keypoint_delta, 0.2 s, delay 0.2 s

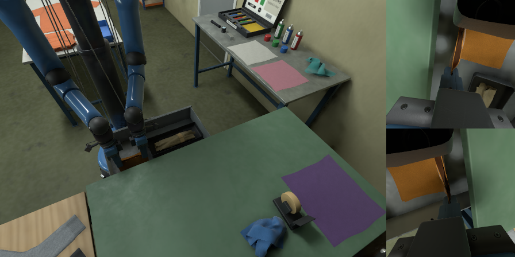R -336 857 466, 19 94 -27, 39 -32 -86, 3. L -225 856 518, 10 94 -31, -42 32 85, 3. Base. Camera 1007, 1 78 63, 100 -2 0

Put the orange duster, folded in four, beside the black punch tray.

R491527518502498495499501503 L492528519498501502502497494 B500500500
